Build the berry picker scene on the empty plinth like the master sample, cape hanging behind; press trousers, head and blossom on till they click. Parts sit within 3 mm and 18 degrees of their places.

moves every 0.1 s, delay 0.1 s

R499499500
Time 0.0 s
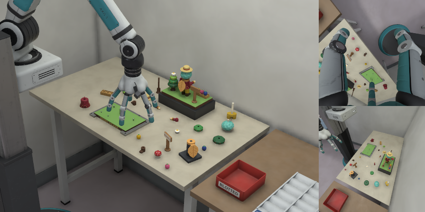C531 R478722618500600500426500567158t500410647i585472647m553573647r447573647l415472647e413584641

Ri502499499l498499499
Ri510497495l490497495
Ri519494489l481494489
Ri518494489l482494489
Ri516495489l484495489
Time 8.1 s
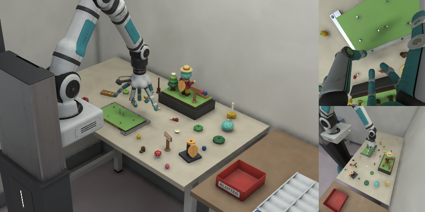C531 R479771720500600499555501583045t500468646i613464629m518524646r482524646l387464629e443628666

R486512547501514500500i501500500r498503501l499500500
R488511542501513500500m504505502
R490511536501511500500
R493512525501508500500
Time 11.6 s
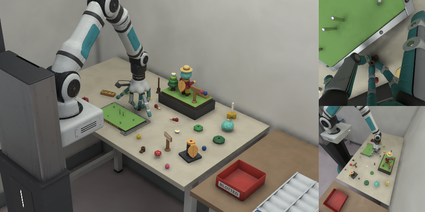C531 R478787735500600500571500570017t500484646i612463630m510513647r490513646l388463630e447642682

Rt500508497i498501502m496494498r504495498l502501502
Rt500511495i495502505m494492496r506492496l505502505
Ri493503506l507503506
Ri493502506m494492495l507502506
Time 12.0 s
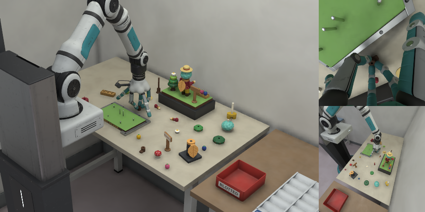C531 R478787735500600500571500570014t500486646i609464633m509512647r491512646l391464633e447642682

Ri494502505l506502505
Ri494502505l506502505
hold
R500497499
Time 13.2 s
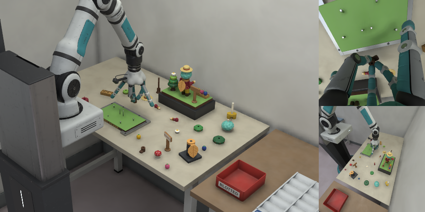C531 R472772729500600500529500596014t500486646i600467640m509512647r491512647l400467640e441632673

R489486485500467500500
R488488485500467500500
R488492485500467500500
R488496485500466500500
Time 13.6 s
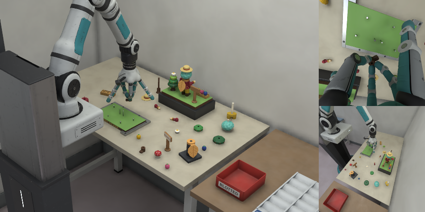C531 R467767723500600500479500598014t500486646i600467640m509512647r491512647l400467640e437626667

R488499485499466500500
R489501486499468500500
R490505487500471501500
R491508489500476501500
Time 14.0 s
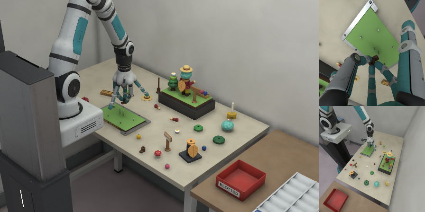C531 R462767717500600499434500575014t500486646i600467640m509512647r491512647l400467640e434623663

R495512493500485500500
R498515496
R499510498500499500500
hold
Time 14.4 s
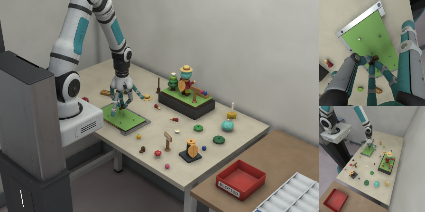C531 R460773714499600499421500561014t500486646i600467640m509512647r491512647l400467640e435624666

R500499499501500500500
hold
hold
hold
R501499498500502500500
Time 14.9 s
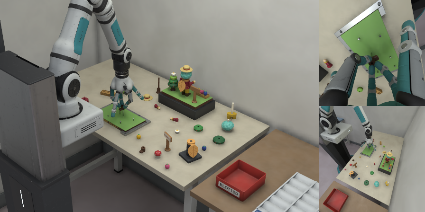C531 R460774714499600500421500561014t500486646i600467640m509512647r491512647l400467640e435625666

R502499498500504500500
R501501498
R500503499500501500500
R500503499
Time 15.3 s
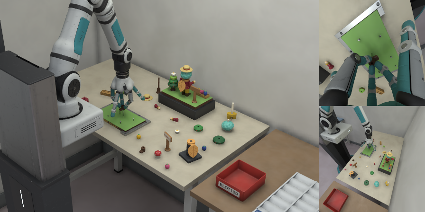C531 R460774714499600500423500564014t500486646i600467640m509512647r491512647l400467640e436625666

R500502499
R500502498
hold
R500501499
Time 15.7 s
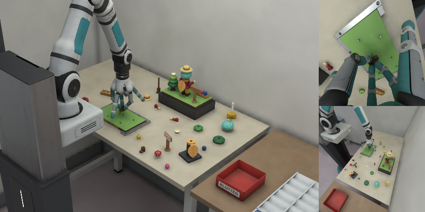C531 R460775714499600499423500564014t500486646i600467640m509512647r491512647l400467640e436626667

R500502499
R500503499
R500504499
R500504499
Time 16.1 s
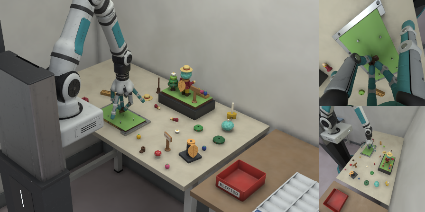C531 R460777714499600499423500564014t500486646i600467640m509512647r491512647l400467640e437626668

R500504499
R500504499
R500504499
R500503499
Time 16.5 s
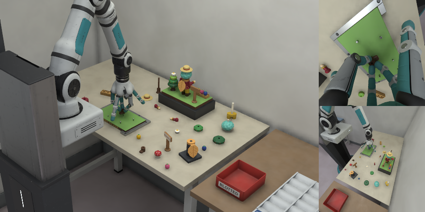C531 R460779714499600499423500564014t500486646i600467640m509512647r491512647l400467640e437628670

R500503499
R500504498
R500504498
R500504499
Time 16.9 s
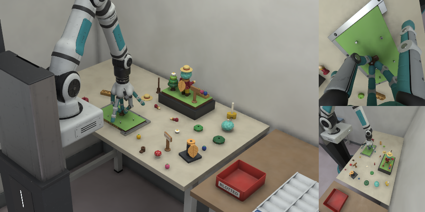C531 R460781714499600500423500564014t500486646i600467640m509512647r491512647l400467640e438629671

R500504499
hold
hold
hold
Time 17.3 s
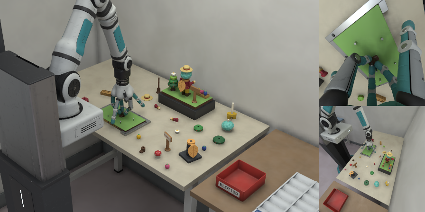C531 R460783714499600499423500564014t500486646i600467640m509512647r491512647l400467640e439630672

Rt500504498m497496498r503496498
R500500499t500501500m500499500r500499500
Rt500499500m500501500r500501500
Rm500501500r500501500
Rt500499499m501501499r500501499
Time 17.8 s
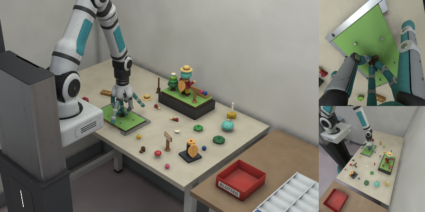C531 R460783714499600499423500564017t500484647i600467640m510513647r490513647l400467640e439630672

R500498499m501501499r499501499
R500490499t500495500i501500499m503504500r497504500l499500499
R501481497t500492500i507498495m505507500r495507500l493498495
R503471492500503500500t500489500m506509500r494508500
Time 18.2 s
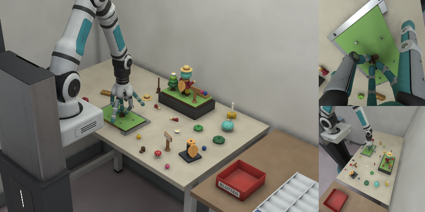C531 R460780714499600499423500564023t500481646i600468640m511516646r489516646l400468640e438629671

R505465486500508500500t500490500i508497493m506508500r494508500l492497493
R511471471500518500500i507498494l493498494
R517481457500526500500i506498495l494498495
R519487451500529500500
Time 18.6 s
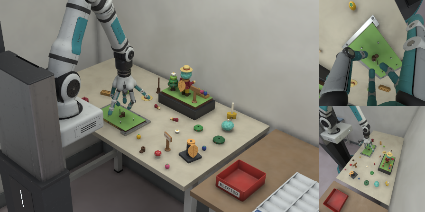C531 R464768705500600500438500578044t500470646i610464632m518524646r483524646l390464632e435621659

R519490450500530500500i502499498l498499498
R519492450499530500500
R519494449499530499500
R520498449499531499500
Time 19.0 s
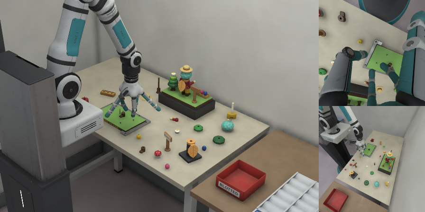C531 R473763683499600500479500598045t500469646i612463630m518525647r482525646l388463630e434616645

R520502450499531500500
R520512453499528500500
R520521458499526499500
R515528466499521499500
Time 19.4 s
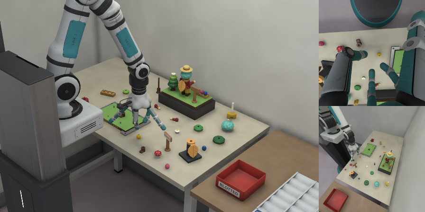C531 R482767662499600500524500597045t500469646i612463630m518525647r482525646l388463630e437615638

R509531473500515500500
R504528483500509500500
R501522491499505499500
R499512496
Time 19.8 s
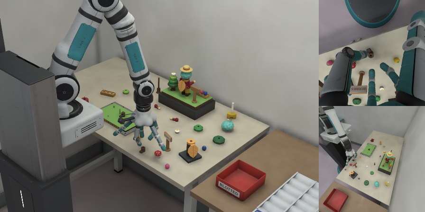C531 R486779652499600500544500590045t500469646i612463630m518525647r482525646l388463630e451620638

hold
hold
hold
R500506500t500503500m498497500r502497500
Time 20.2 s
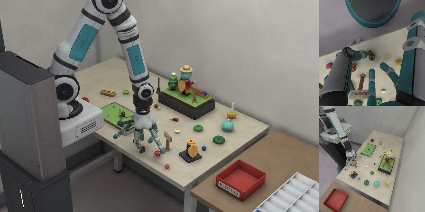C531 R485781652500600500545500589045t500469646i612463630m518525647r482525646l388463630e454622639

R500512500501500500500t500506500m496495500r504495500
R500512500t500509500m494492500r506492500
R500509499t500510500m493491500r506491500
R500505499t500511500m493490500r507490500
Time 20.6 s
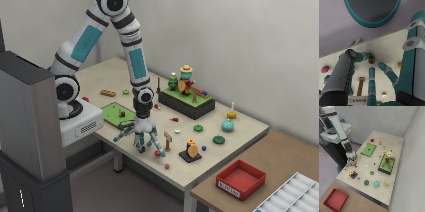C531 R485786652500600500545500589031t500477646i612463630m514519647r486519647l388463630e458625641

Rt500503500m499498499r501498499
Rt500504498i499500500m497496498r503496498l501500500
Rt500502500i501500499m498497500r502498500l499500499
Rt500504501r502497501
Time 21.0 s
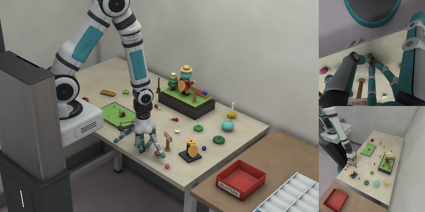C531 R485787652500600500545500589017t500484646i611464631m510513646r490513646l389464631e460626641

Rt500500499m500500499r500500499
Rt500504497i501500499m498497497r502497497l499500499
Rt500507494i497501502m496495495r504495495l503501502
Rt500508495i494502505m496494496l506502505
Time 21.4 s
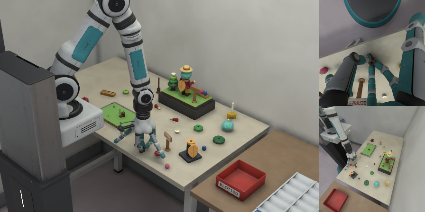C531 R485787652500600500545500589015t500484646i610464632m509512646r491512646l390464632e460626641

Rt500508496i494502505r504495497l506502505
Ri496501503m496495497l504501503
Ri498501502l502501502
R500498500
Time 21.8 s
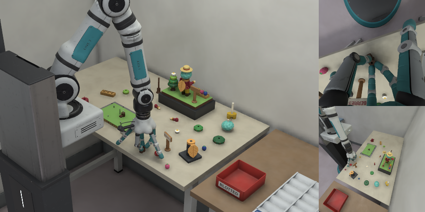C531 R485787652500600500545499589014t500485645i601467639m509512646r491512645l399467639e460626641

R499489500
R499479501
R498471507500501500500i499500501m496494496l501500501
R495467517
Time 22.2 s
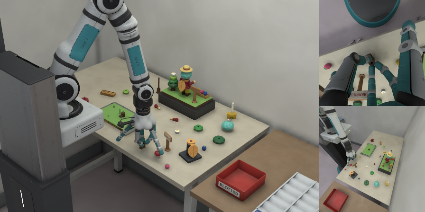C531 R485780653500600501545499589014t500486645i601468640m509512646r491512646l399468640e455623640

R487472531500502500500
R480481542500504500500
R477487547500504501500
R477489548500504501500
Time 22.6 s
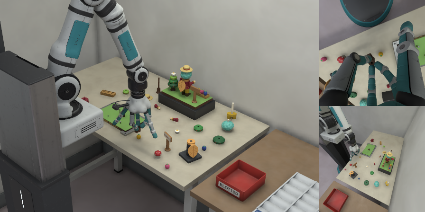C531 R479770668501600500549500587014t500486645i598468641m509512645r491512646l402468641e441617641

R477490548500504500500
R478492549501504500500
R478495549501504501500
R479497550501505501500
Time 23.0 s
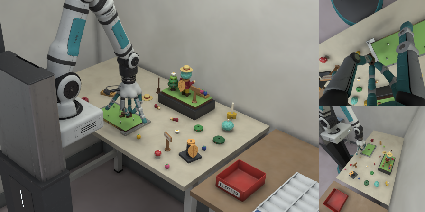C531 R469766690501600499554500584014t500486645i598468641m509512645r491512646l402468641e434616647

R479499550501505501500
R479503548501504501500
R482509542501503501500
R486514533501503500500
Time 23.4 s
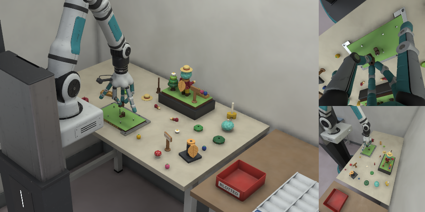C531 R459766711500600499560500580014t500486645i598468641m509512645r491512646l402468641e432620658

R492516518
R497516505
R500510500
hold
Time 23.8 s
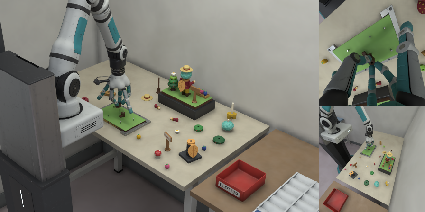C531 R456773719501600499561500579014t500486645i598468641m509512645r491512646l402468641e433625667

hold
hold
R500499498500499501500
R500499498500498501500
R501500498500498500500
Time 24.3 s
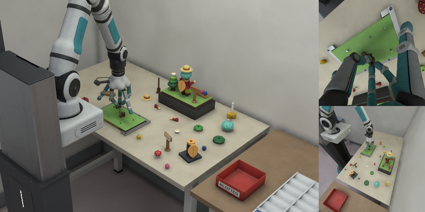C531 R456773719500600500561500579014t500486645i598468641m509512645r491512646l402468641e433625668

R500502498
R500503498
R500502498
R500501499
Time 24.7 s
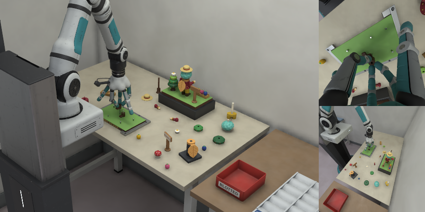C531 R456775718500600499559500580014t500486645i598468641m509512645r491512646l402468641e434626669

R500501499
R500502499
R500502499
R500502499
